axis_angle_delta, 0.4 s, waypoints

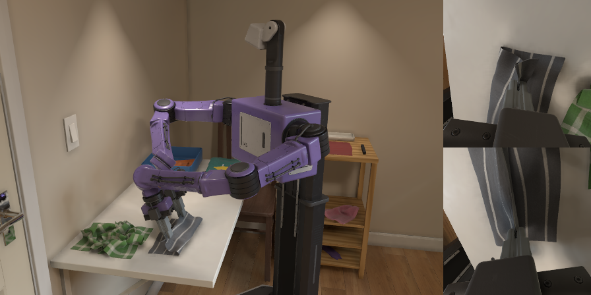R 398 -77 828, -22 21 -95, 71 -63 -31, 2. L 503 40 829, -23 20 -95, 71 -63 -31, 2. Base. Camera 953 1180 1526, -48 -82 -31, -86 50 0

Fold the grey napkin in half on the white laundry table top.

right position: 0.6 -0.5 0.0; rotation: -0.53 0.85 0.06 0.5; gripper: 4.2
left position: 0.5 -0.6 0.0; rotation: 0.56 -0.83 -0.02 0.5; gripper: 4.2
base: 0.0 0.0 0.0
